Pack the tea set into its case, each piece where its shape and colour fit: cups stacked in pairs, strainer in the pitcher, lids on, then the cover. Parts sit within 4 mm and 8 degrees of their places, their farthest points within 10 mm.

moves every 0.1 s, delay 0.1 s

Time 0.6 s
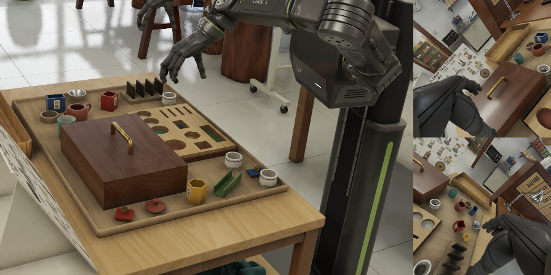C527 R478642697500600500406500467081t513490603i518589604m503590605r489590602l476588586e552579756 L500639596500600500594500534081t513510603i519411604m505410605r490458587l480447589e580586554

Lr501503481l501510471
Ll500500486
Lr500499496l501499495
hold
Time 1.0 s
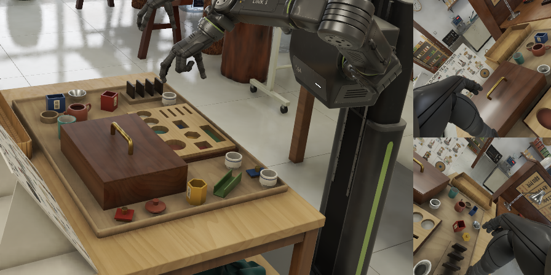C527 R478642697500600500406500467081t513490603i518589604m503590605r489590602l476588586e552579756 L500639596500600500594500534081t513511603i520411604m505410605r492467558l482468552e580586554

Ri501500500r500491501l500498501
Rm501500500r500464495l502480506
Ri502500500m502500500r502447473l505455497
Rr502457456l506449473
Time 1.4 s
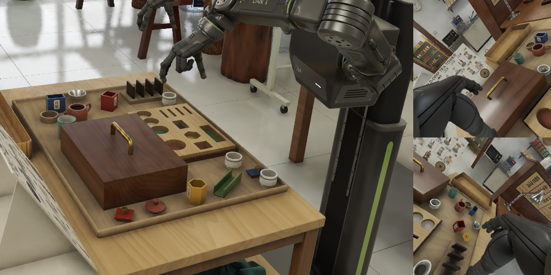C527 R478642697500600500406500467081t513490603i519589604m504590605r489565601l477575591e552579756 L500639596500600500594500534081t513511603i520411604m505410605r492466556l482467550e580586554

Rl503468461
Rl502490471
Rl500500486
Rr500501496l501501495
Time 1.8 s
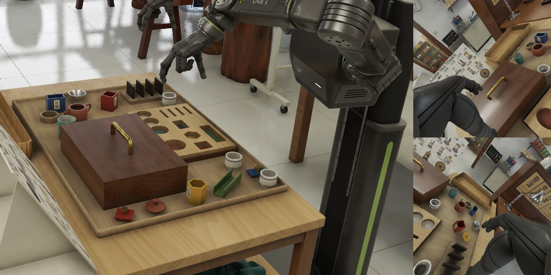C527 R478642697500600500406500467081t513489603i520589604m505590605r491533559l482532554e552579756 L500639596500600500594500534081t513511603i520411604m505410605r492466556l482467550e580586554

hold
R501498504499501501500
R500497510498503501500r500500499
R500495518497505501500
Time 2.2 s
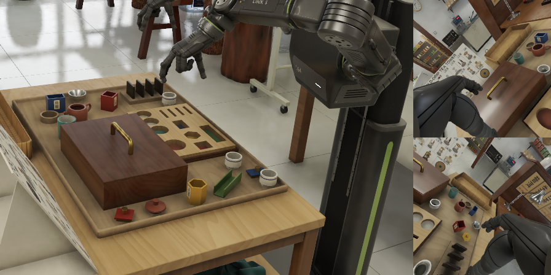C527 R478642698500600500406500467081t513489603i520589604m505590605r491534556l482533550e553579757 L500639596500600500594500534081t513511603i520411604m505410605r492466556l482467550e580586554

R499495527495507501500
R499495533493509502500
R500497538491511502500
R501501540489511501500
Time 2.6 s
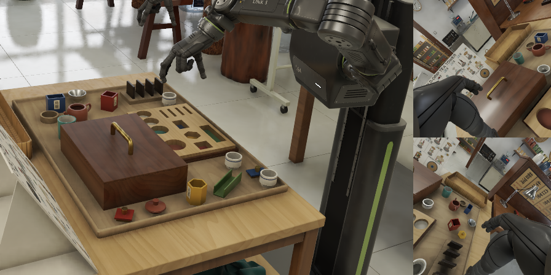C527 R477641706498600493403497475081t513489603i520589604m505590605r491534556l482533550e558585764 L500639596500600500594500534081t513511603i520411604m505410605r492466556l482467550e580586554

R502505538487511500500e519536529
R502511534485510499500e516544529
R502517525484508498500e510551527
R501523514483505497500e504557524
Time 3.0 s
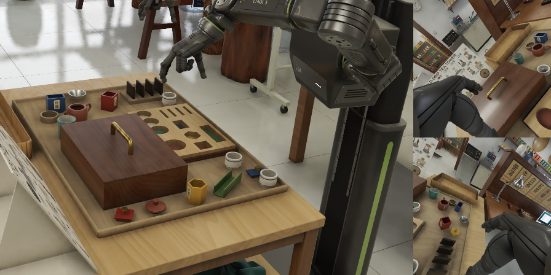C527 R477643718497598479401494487081t513489603i520589604m505590605r491534556l482533550e564597774 L500639596500600500594500534081t513511603i520411604m505410605r492466556l482467550e580586554

R499526499483501496500e495560519
R497527483484497496500e485561513
R496526467485493496500e474558505
R495523452488489497500e466552499
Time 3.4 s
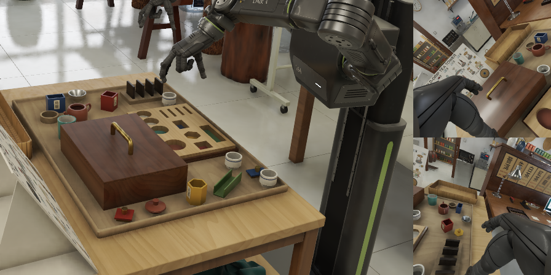C527 R476651717501592460401496489081t513489603i520589604m505590605r491534556l482533550e561616779 L500639596500600500594500534081t513511603i520411604m505410605r492466556l482467550e580586554

R495518440491485497500
R496511432494483498500e451533483 Le499502500
R498504428498481500500e447522477
R501497427503479502500e447507473 L502500499e498500500
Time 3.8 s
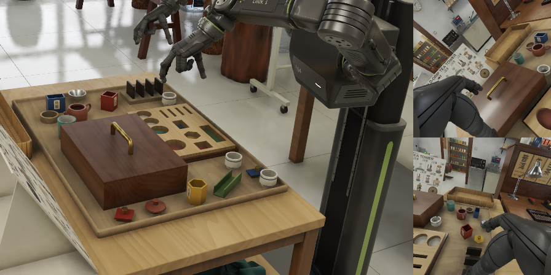C527 R475657699512587452403499474081t513489603i520589604m505590605r491534556l482533550e547629774 L500639596500600500594500534081t513511603i520411604m505410605r492466556l482467550e580586554

R504493429507479504500e448493469 Le500499500
R505490436511480506500e453482467
R505487446513482508500e460472468
R505486456516485509500e466466468
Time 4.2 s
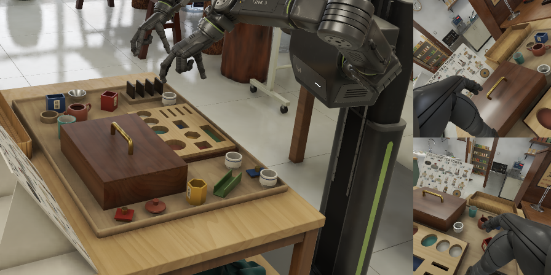C527 R477655677518591462412497453081t513489603i520589604m505590605r491534556l482533550e532625764 L500639596500600500594500534081t513511603i520411604m505410605r492466556l482467550e580586554

R504485466517487510500e474461470
R502485475517490510500e481460473
R500486483517492510500e487461476
R499486490515495509500e492463479
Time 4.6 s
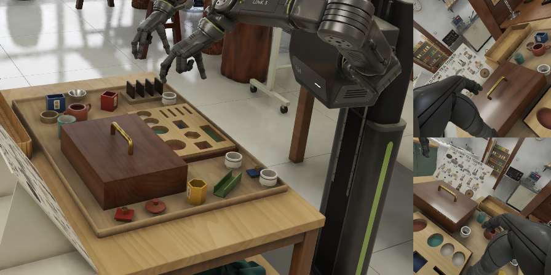C527 R477651667512598481420498440081t513489603i520589604m505590605r491534556l482533550e525613755 L500639596500600500594500534081t513511603i520411604m505410605r492466556l482467550e580586554

R498487495514497509500e496467482
R498488499511498507500e499472486
R498491500509499506500e500479489
R499494501e500486492
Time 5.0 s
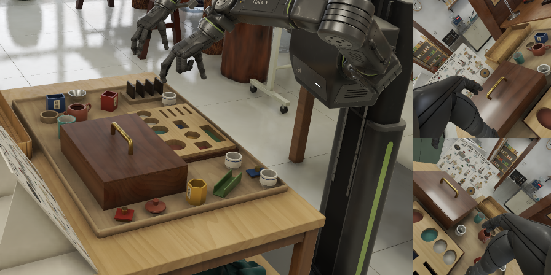C527 R476648665503600496423500437081t513489603i520589604m505590605r491534556l482533550e525603750 L500639596500600500594500534081t513511603i520411604m505410605r492466556l482467550e580586554

R500496500503500502500
hold
hold
hold
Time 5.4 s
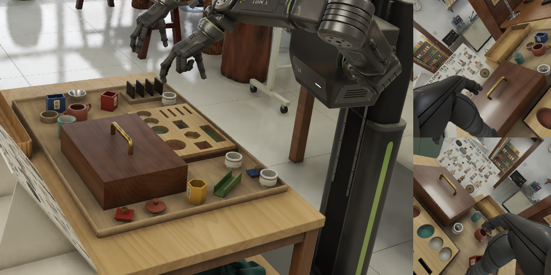C527 R476647665500600500423500437081t513489603i520589604m505590605r491534556l482533550e525601749 L500639596500600500594500534081t513511603i520411604m505410605r492466556l482467550e580586554

hold
hold
R502499500
hold
hold
R502499500
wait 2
R499503497t500505501i500492501m500495500
R497509493t500510501i500487501m500489500
R492520486t500512501i500487500m500488500
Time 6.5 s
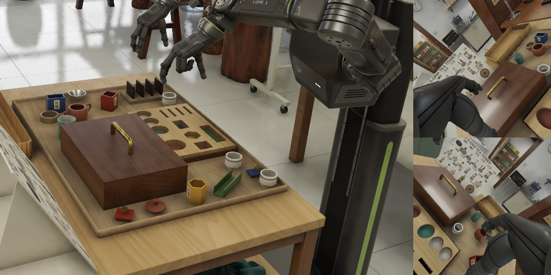C527 R476647665500600500423500437080t513492604i520584605m505587605r491534556l482533550e524601749 L500639596500600500594500534081t513511603i520411604m505410605r492466556l482467550e580586554

R487530479t500513500i500491500m500488500
R481538471t500505500m500495500
R476542464t500505500m500495500
R473545459500499501500t500511500i500494500m500495500r500500499l500500499e471511452
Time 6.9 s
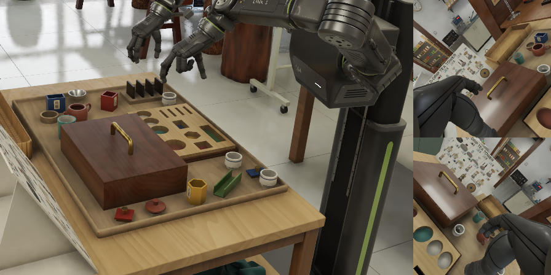C527 R471656658501600500423501437056t513505604i520572605m505574605r491534556l482533550e518604740 L500639596500600500594500534081t513511603i520411604m505410605r492466556l482467550e580586554

R471546457t500502500i500499500m500498500l500499500e472514448
R473546459i500501500e475517449
R477545464
R482544472
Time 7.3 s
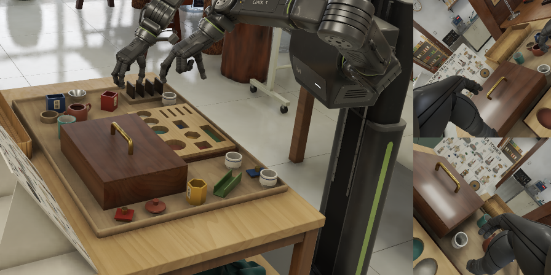C527 R462671645501600501423501436050t513508605i520571605m505572605r491534555l482532550e510608724 L500639596500600500594500534081t513511603i520411604m505410605r492466556l482467550e580586554

R488541480
R493533488
R497523494
R500513499
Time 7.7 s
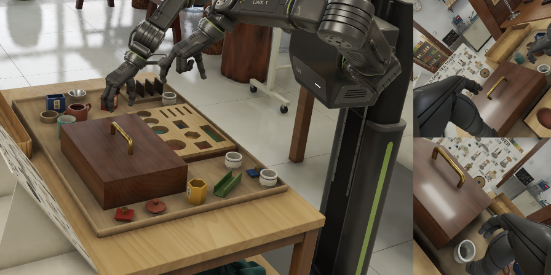C527 R458684638500600500423500436052t513507605i520572605m505572605r491534555l482532550e507615717 L500639596500600500594500534081t513511603i520411604m505410605r492466556l482467550e580586554

hold
hold
R501500500
hold
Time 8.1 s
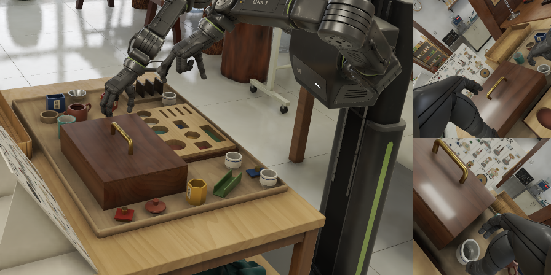C527 R458686638500600500423500436052t513507605i520572605m505572605r491534555l482532550e507616717 L500639596500600500594500534081t513511603i520411604m505410605r492466556l482467550e580586554

hold
R500507500 L505504498500503500500t500495501i500508501m500506500
R500514499 L510510494500507500500t500489501i500514501m500511500
R500518499 L518521488500513500500t500488501i500513500m500512500
R501518499e498507493 L525531483500518500500t500488500i500511500m500512500
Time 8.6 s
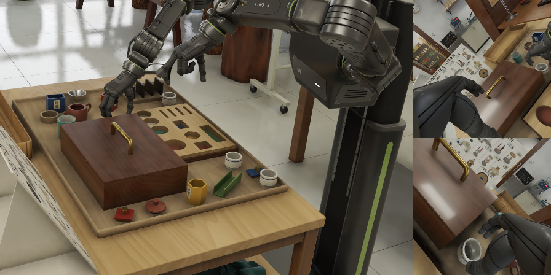C527 R457689638500600500423500436052t513507605i520572605m505572605r491534555l482532550e506618716 L503642594500600500596500528066t513501605i520424605m505420605r492466556l482467550e582588551

R501514500e498506494 L531540481500522500500t500488500i500511500m500512500
R501509500t500503500i500498500m500497500 L534544479500523500500t500489500i500505500m500511500
R501505500t500508500i500492500m500492500 L534546480500524500500t500495500i500505500m500505500
R501504501t500504500i500495500m500494500 L534546479500524500500t500496500m500504500
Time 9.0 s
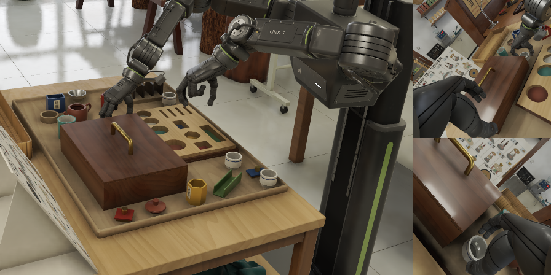C527 R457693638500600500423500436046t513510605i520569606m505569605r491534555l482532550e506619715 L512656588500600500600500503043t513489605i520433605m505433605r492466556l482467550e593598540

Rt500506500m500498500l500501499 L534546480500525500500t500497500i500503500r500500499l500500499
Rt500510499i500496500m500496499r500500498l501500498 L534547479500525500500t500499500i500501500l500501500e539544477
Rt501513498i500494499m500494498l501500498 L534547480500525500500t500498500i500502500m500502500e539544481
Rr500500497l501500498 L533546480500524500500t499500500i500499500m500499500e537543486
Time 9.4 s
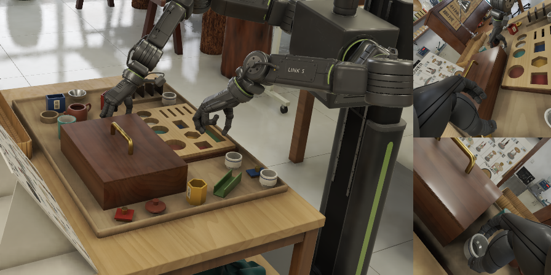C527 R457694638500600500423500436037t513515604i520565606m505565605r492533554l483533549e506620715 L523671581500600500597500476038t513487605i520436605m505435605r492466555l482467550e606612532

R501499500t501512498i499493499m500493499l501500498 L529545482500521500500t499500500i500499500m500499500
R502498501i499494499r500500498l500500498 L524542485500517500500m500499500r500500501
R506493503r500500498l500500498 L516534490500511500500e514522497
R512487506r500500498l500500498 L510524495500506500500
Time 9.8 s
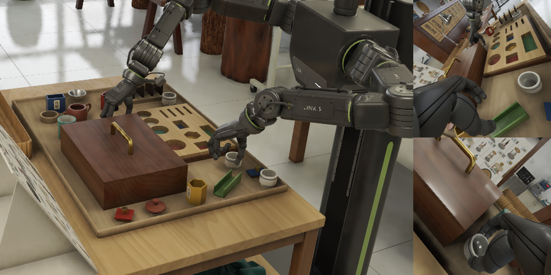C527 R458694638500600500423500436036t513515604i520564605m505565605r492533551l482533546e506619715 L531685576500600500590501456039t512486605i520435605m505435605r492466556l482468550e615622530

R523475511 L505513498t501500500
R534466516r500500498l500501498 L502505500
R544467521e513476534
R548473523
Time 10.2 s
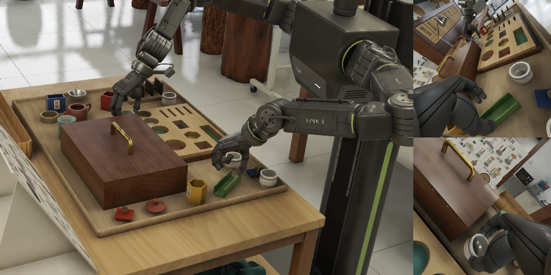C527 R467685642499600500423499436036t513515604i520564605m505565605r492533549l482534544e509614724 L532688576499600500589501455039t513486605i520435605m505435605r492466556l482468550e616624529

R544484521r500501499l500501499
R535494517
R523505511 L500500501
R512513506
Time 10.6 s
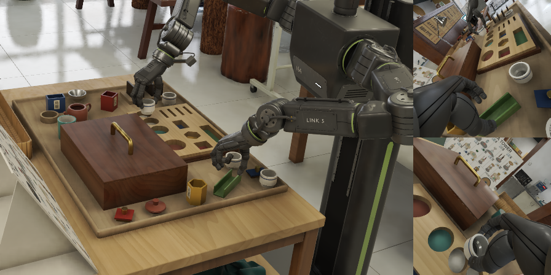C527 R478682648499600500423499436036t513515604i520564605m505565605r492534548l482534543e512611732 L532688576500600500589501455039t513486605i520435605m505435605r492466556l482468550e616624529

R506517503r500501499
R503516501
R502511501
hold
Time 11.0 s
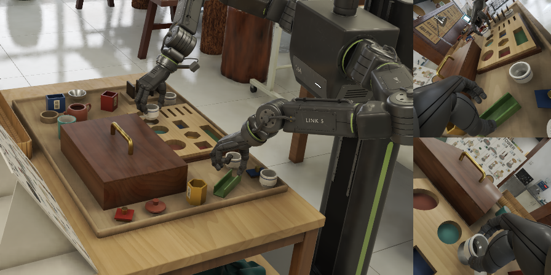C527 R480687648500600500423500436036t513515604i520564605m505565605r492535547l482534543e511614733 L532688576500600500589500455039t513486605i520435605m505435605r492466556l482468550e615624529

hold
Rr499501499l500501500
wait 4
R500499501 L502499501
hold
hold
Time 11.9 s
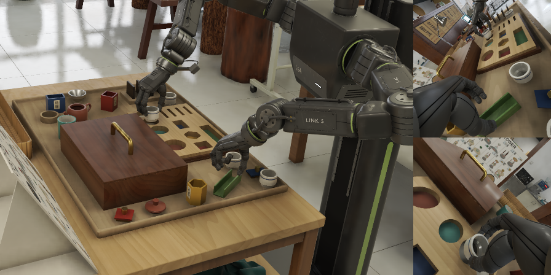C527 R480687649500600500423500436036t513515604i520564605m505565605r491536547l481535543e511614733 L532688576500600500589500455039t513486605i520435605m505435605r492466556l482468550e616624529

L501499501
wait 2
R501500501501500501500
R502501500502500502500
R502507500e498500495
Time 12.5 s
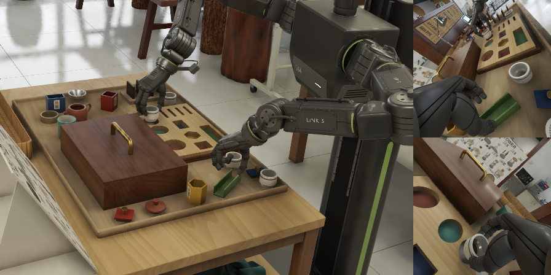C527 R479687649499600501423500436036t513515604i520564605m505565605r491536547l481535543e511614732 L532688576500600500589500455039t513486605i520435605m505435605r492466556l482468550e616624529

R502512500
R501513500
R501510501
R501506501
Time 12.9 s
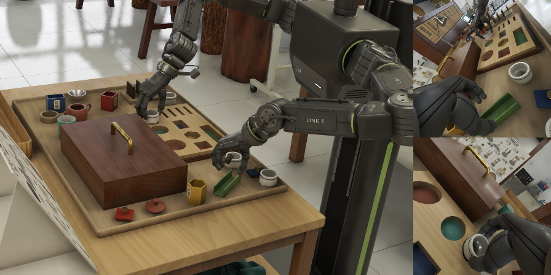C527 R480691648498600502423500436036t513515604i520564605m505565605r491536547l481535543e510616731 L532688576500600500589501455039t513486605i520435605m505435605r492466556l482468550e616624529

hold
hold
hold
R501501501 L500506501500501500500
R501502501t500508499i500496500m500495499 L499513501
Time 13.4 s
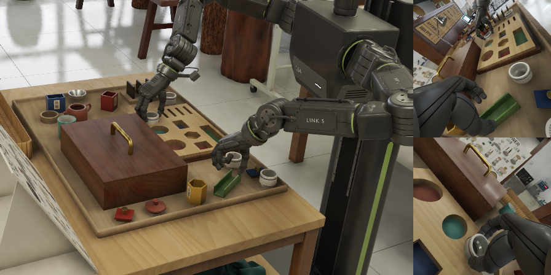C527 R480692649498600502423500436036t513515604i520564605m505565605r491536547l481535543e510616731 L532688576500600500589501455039t513486605i520435605m505435605r492466556l482468550e616624529

R500501501t500503500i500499500m500498500 L499517501
R500499500t500499500i500501500m500501500 L500516500
Rt500499500i500501500 L501512500
R501498500t500499500i500502500m500502500 L501508501t500497500i500503500m500503500
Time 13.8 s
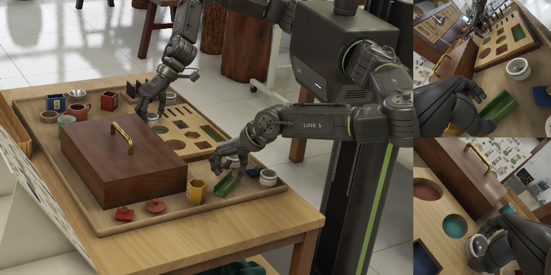C527 R479692649498600502423500436039t513514605i520565605m505566606r491536547l481535543e510617731 L532693576500600500589500454039t513486605i520435605m505435605r492466556l482468550e614626529

R501494501t500498500i500503500m500503500 L501505501t500491500i500508500m500509500
R500488502 L501503501t500496500i500504500m500504500
R496478505500498500500t500497500m500502500r500500501l500500501 Lt500494499i500503499m500503499r500500499l500499499
R491471510500495500500r500498505l501498504 Lt500491498i500504499m500504499r500500497l501500498
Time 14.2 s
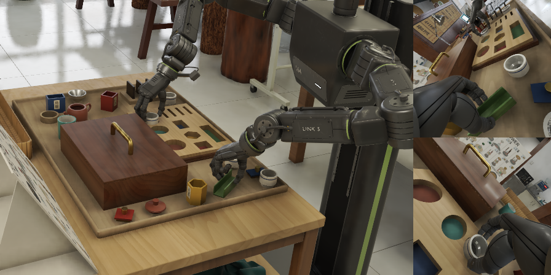C527 R479690649498600502423500436044t513512605i520568605m505568605r491536547l481535543e511615732 L532695576500600500589500454029t513481605i520440605m505440605r492466556l482468550e613626529

R481471518500490500500t500498500i500501500r500499504l500499503e510491519 Lm500504499l501500498
R472477526499485500500r501498503l501498504e511498523 Ll501500498
R463486533499481499500r500500504l500499503e510505523 Li499504500m500504499r500500498l500500498
R458493537499479499500l501499502 L500500501r500500498l500500498
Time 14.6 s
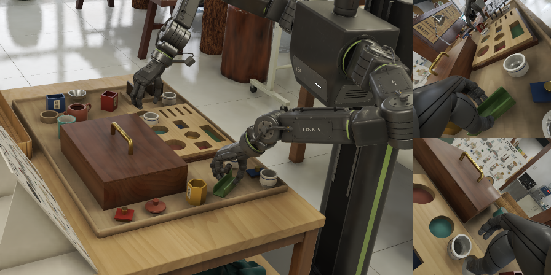C527 R473682654498600502431500428046t513510605i520569605m505569605r492534551l482533547e514613738 L532695576500600500589501454026t513480604i520441605m505441605r492466553l483467548e613626529

R455497539499478500500l500500501 Lt501492498r500500498l500500498
R454499540499477500500r500500502l500500501 L500499501
R455499539499478500500 L499494503500499500500i500504499r500500498l500499498
R459499536499479500500l501500501 L497486507500497500500
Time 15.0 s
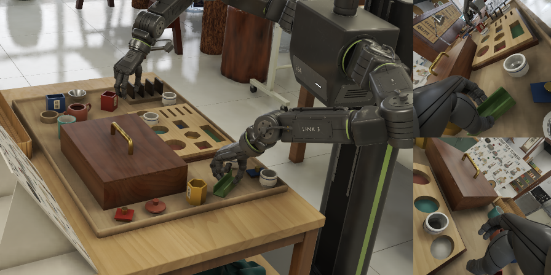C527 R458681666500600501450501413047t513510605i520569605m505569605r491534555l482533549e514620742 L532695576500600500589501454026t513480604i520441606m505441605r492467551l482467546e613626529

R468499529499482500500 L491473519500491500500
R477500522499486500500 L486464532500485500500r500499498l500499498
R486502513500491500500 L481466544500479500500
R493504507 L479474551500476500500
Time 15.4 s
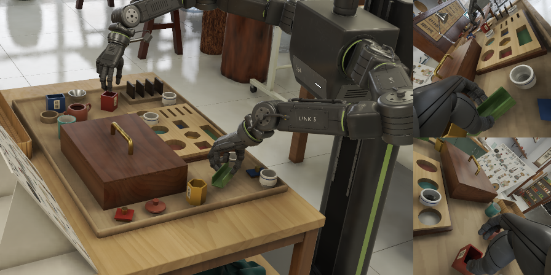C527 R447681675500600500467500405047t513510605i520569605m505569605r491534556l482533550e513626739 L529687582500600500593500463026t513480604i520441605m505441605r492466549l482466544e606623530

R498504503 L480485554500474500500
L483492555500474501500r499499499l500499500e428492528
L488496556501473501500e428495534
L492498558501474501500e427490544
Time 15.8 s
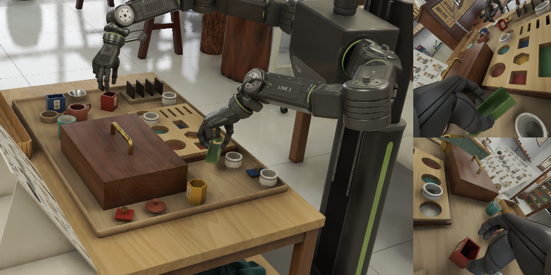C527 R446682676500600500470500405047t513510605i520569605m505569605r491534556l482533550e512626738 L522682599501600499600499490026t513480604i520441605m505441605r492465547l482465543e584620537

L497498558501474501500e429483553
L501499558500474501500e432474564
L506499558500474501500e438466575
L509500557500474501500e447459585
